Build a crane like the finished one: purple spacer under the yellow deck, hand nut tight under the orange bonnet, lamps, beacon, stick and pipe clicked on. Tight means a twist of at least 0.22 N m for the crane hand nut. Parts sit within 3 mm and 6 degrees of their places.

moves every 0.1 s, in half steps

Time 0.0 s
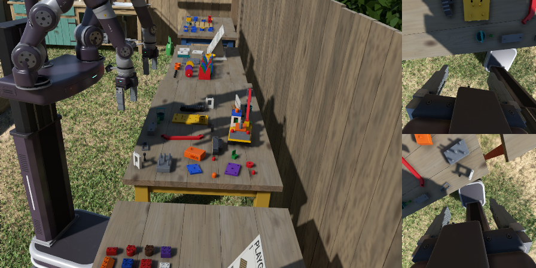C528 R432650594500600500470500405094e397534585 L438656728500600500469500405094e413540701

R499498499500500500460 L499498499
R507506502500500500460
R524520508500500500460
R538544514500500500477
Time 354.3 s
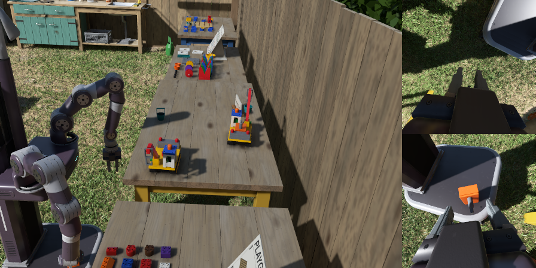C528 R362834557471570565592500540078e385725515 L392778663499600500402499479030e401652666

R500500500
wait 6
R500500500
hold
R500500500
hold
hold
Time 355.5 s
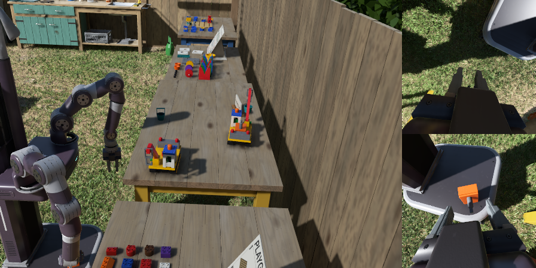C528 R362834557472570565592500540078e385725515 L392778663499600500402499479030e401652666

R494512514501498501500
R488524531501494501500
R485530536
R485532536501498499500
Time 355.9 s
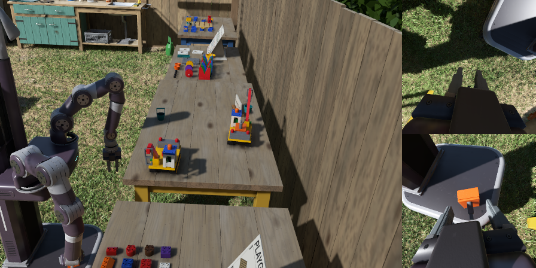C528 R360839563469570565591501543078e386730520 L392778663499600500402499479030e401652666

R483534535
R484534532
R486528526500500500500
R491520520
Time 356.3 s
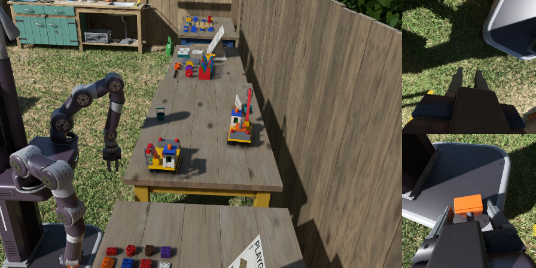C528 R357846570468569565590500543078e384738528 L392778663499600500402499479030e401652666

R495510510
R497502503
hold
hold
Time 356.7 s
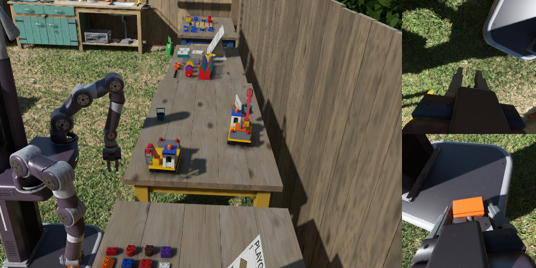C528 R356847571469569565590500543078e383739529 L392778663499600500402499479030e401652666

hold
R500500500500500500460
R500500500500500500460
R500498500500500500460
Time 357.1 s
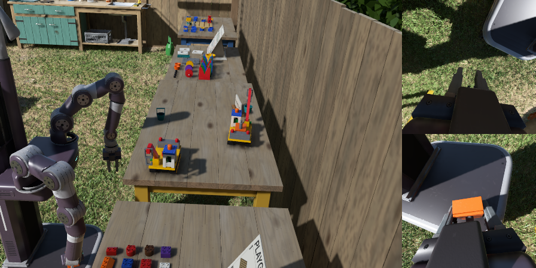C528 R357847571469569565590500543060e383739529 L392778663499600500402499479030e401652666

R500498500499500499490
R500498500499500499490
R499500499500500500490
R497500500
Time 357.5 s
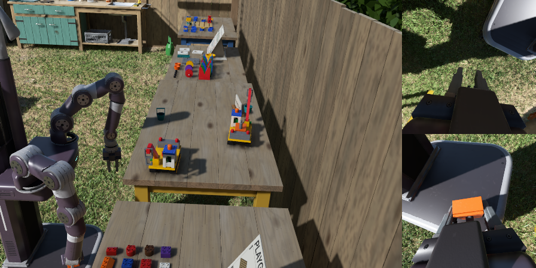C528 R357847571469569565590500543059e384739529 L392778663499600500402499479030e401652666

hold
hold
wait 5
R500498500501500499513
hold
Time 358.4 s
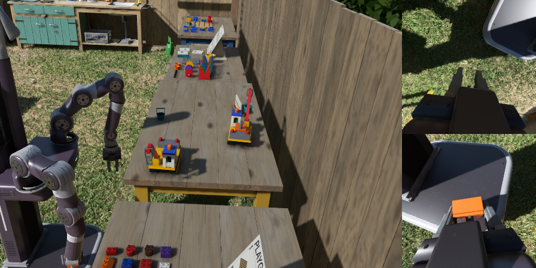C528 R357847571469569565590500543073e383739529 L392778663499600500402499479030e401652666

hold
hold
R500494500
R500486497
R500482497
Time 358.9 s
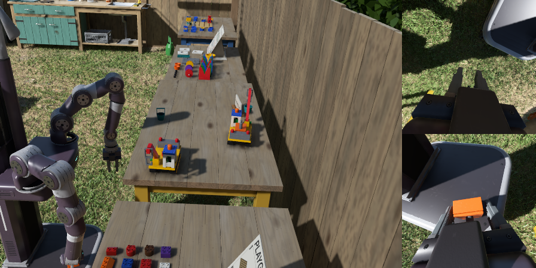C528 R357846571469569565590500543072e384738528 L392778663499600500402499479030e401652666

R500480497
R500484497
hold
hold
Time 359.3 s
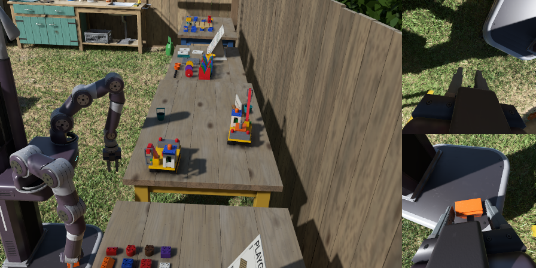C528 R357843570469569565590500543072e385735527 L392778663499600500402499479030e401652666

R500498500500500500460
R500498500500500500460
R497498500500500500460
R497500500500500500490
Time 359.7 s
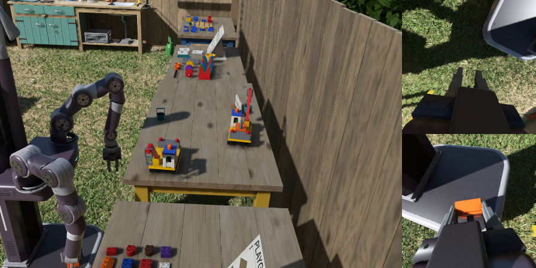C528 R357843570469569565590500543056e385735527 L392778663499600500402499479030e401652666

R500500500500500500490
R500498500500500500490
hold
hold
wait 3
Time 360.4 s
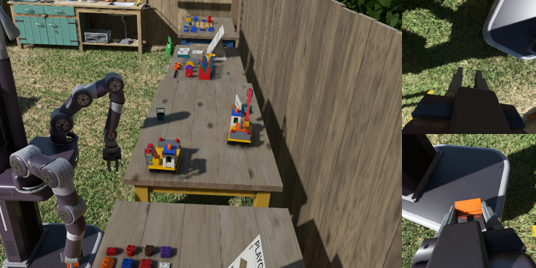C528 R357843570469569565590500543056e385735527 L392778663499600500402499479030e401652666

R500484500
R501468499
R500460494
R505456487
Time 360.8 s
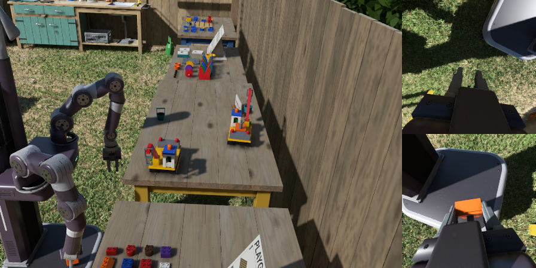C528 R357836569469569565590500543056e386729526 L392778663499600500402499479030e401652666

R512450478
R515442469e505444470 Le499500499
R517438462
R515436461
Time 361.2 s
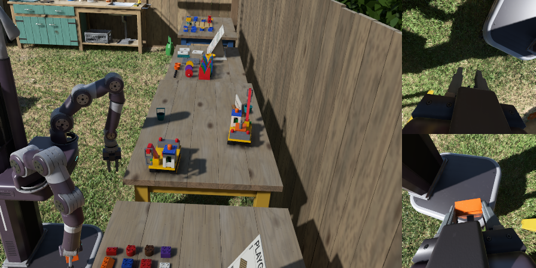C528 R361823562470569565590500543056e387717519 L392778663499600500402499479030e401652666

R517438462
R517442465
R514452471
R511464479
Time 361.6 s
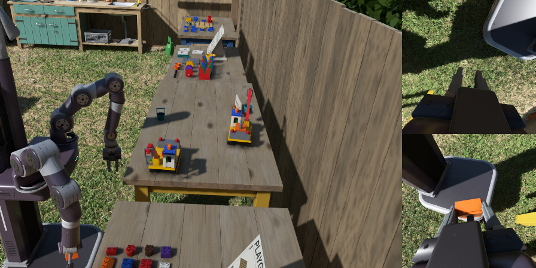C528 R364812555469569565590500543056e388704513 L392778663499600500402499479030e401652666

R506480489
R500494497
hold
hold
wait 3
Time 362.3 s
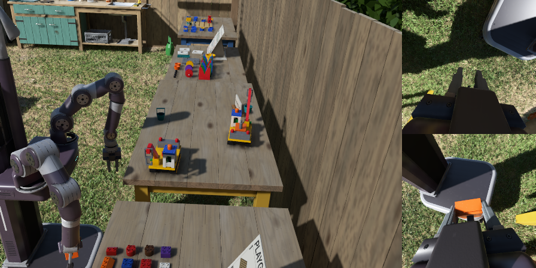C528 R365811554469569565590500543056e389702512 L392778663499600500402499479030e401652666

R500496500
R500492500 L499492501
R499486499e499488501 L499486501e500486500
R497480500 L499480499e503482500
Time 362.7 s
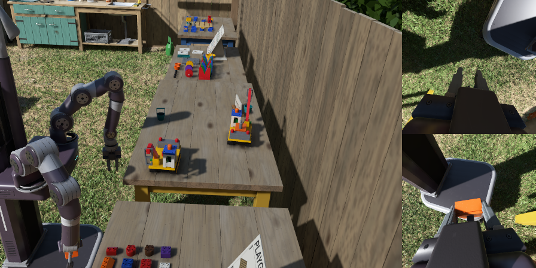C528 R365808554469569565590500543056e388700512 L392776663499600500402499479030e400650666

R499474501e499476501 L499474499e503474500
R500468500e501470501 L500468500e501468501
R500462500e500462500 L499462501e501462501
R499458501e500458500 L499456501e503458500
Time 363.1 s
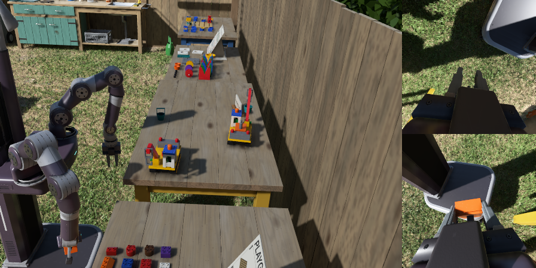C528 R365801554469569565590500543056e388694512 L392769663499600500402499479030e401644666

R500452500e500452500 L499452501e503452500
R500446500e500446500 L500446500e499448499
R499440501e500442500 L499442499e493442496
R497446500e500446500 L499446499e494448497
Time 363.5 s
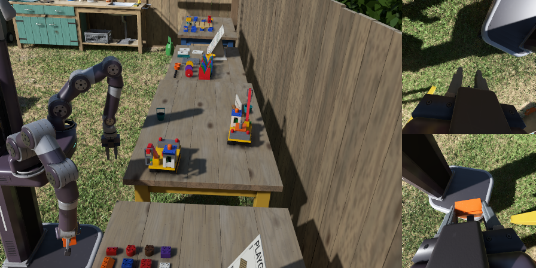C528 R365789554469569565590500543056e388682512 L392757663499600500402499479030e400632666

R497454500e500456500 L497454500e500456500
R500456500e500456500 L499456501e500456500
R500458500e500460500 L499460501e500460500
R499462501e501462499 L499462501e501464501
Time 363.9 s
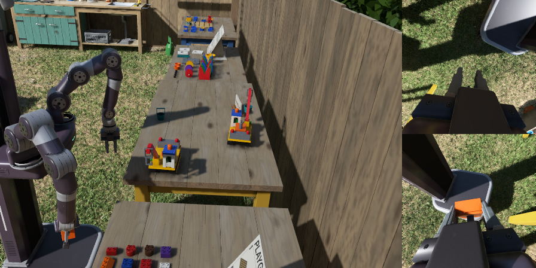C528 R365780554469569565590500543056e388672512 L392747663499600500402499479030e400622666

R499460501e501460499 L500460500e500460500
R499460499e500460500 L499460499e500460500
R499460499e500462500 L497460500e500462500
R499460501e500462500 L499460501e501462501
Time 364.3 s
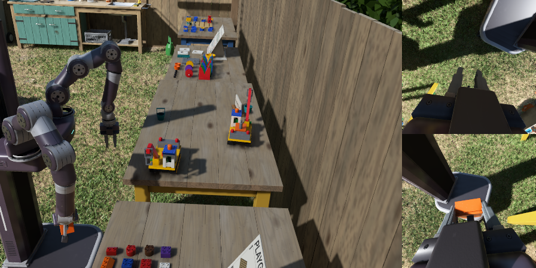C528 R365771554469569565590500543056e388663512 L392739663499600500402499479030e400613666

R499458501e501458501 L499458501e500458500
R500458500e500458500 L499458501e500460500
R499460499e500460500 L497460500e501460499
R497460500e500460500 L499460499e501462499
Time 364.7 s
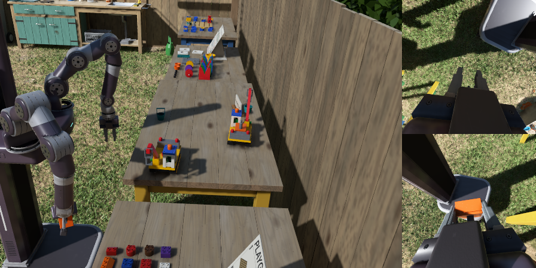C528 R365762554469569565590500543056e388655512 L392730663499600500402499479030e400604666

R499460501e500460500 L499460499e501462499
R499456501e501458501 L499456501e499458499
R499456501e500458500 L499456501e500458500
R500456500e500456500 L497456500e500458500
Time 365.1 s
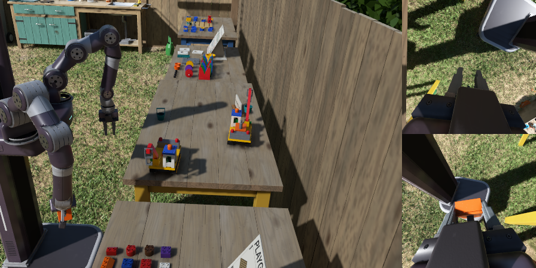C528 R365753554469569565590500543056e388645512 L392720663499600500402499479030e400595666

R499458499e500460500 L497458500e500460500
R497460500e500460500 L499460501e500462500
R499462501e500462500 L500462500e503464500
R500458500e501460501 L500460500e501460499
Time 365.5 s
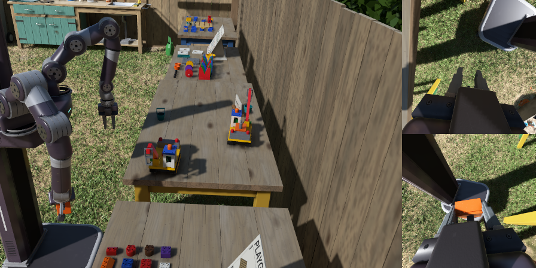C528 R365744554469569565590500543056e388637512 L392712663499600500402499479030e400586666

R500460500e500460500 L497460500e500462500
R497460500e500460500 L497458500e500460500
R497458500e500458500 L497458500e500460500
R499458501e500458500 L499458501e500460500
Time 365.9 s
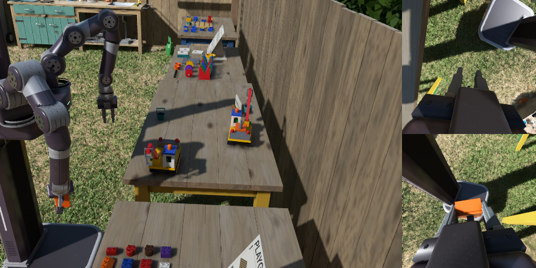C528 R365735554469569565590500543056e388628512 L392703663499600500402499479030e400577666

R499460501e501460501 L499460501e500462500
R497462500e500462500 L499462501e500464500
R499462499e500464500 L497464500e500464500
R500460500e501462499 L497460500e499462499
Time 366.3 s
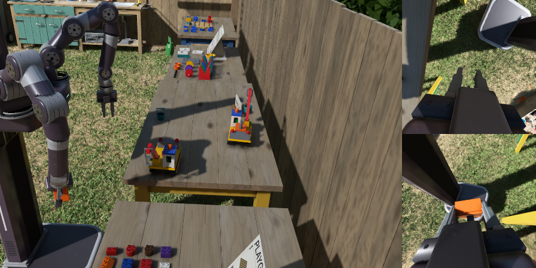C528 R365727554469569565590500543056e388619512 L392695663499600500402499479030e400569666

R499460501e503462500 L497460500e500462500
R497460500e500462500 L499460501e501462499
R497462500e500462500 L500462500e503464500
R499462501e500462500 L499462499e501462499
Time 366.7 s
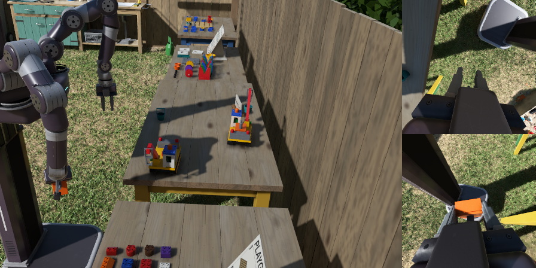C528 R365718554469569565590500543056e388611512 L392686663499600500402499479030e400561666

R500462500e501462501 L497462500e500464500
R499466499e500466500 L497466500e503468503
R497474500e500474500 L499474501e508476503
R499480501e500482500 L499480501e506482503
